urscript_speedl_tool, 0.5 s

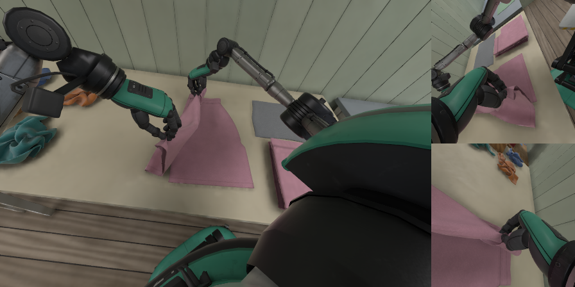R -47 375 562, 0 100 0, -96 0 26, 0, tips 9 49 120, 18 57 125, 3 61 127, -13 53 122, -27 54 110. L -105 275 227, 0 100 0, -97 0 -23, 0, tips 15 -48 120, 18 -61 125, 5 -58 124, -12 -55 122, -27 -56 109. Base. Head -35 45. Camera 461, 7 79 61, 100 -9 0

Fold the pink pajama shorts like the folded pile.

speedl(in_tool([0.000, 0.000, 0.000, 0.00, 0.00, 0.00]), a=5) # right
rq_move(255) # right
set_thumb([0.000, 0.000, 0.000]) # right
set_index([0.000, 0.000, 0.000]) # right
set_middle([0.000, 0.000, 0.000]) # right
set_ring([0.000, 0.000, 0.000]) # right
set_little([0.000, 0.000, 0.000]) # right
speedl(in_tool([0.000, 0.000, 0.000, 0.00, 0.00, 0.00]), a=5) # left
rq_move(255) # left
set_thumb([0.000, 0.000, 0.000]) # left
set_index([0.000, 0.000, 0.000]) # left
set_middle([0.000, 0.000, 0.000]) # left
set_ring([0.000, 0.000, 0.000]) # left
set_little([0.000, 0.000, 0.000]) # left
set_base([0.000, 0.001, 0.001])
set_head([0.00, 0.00])
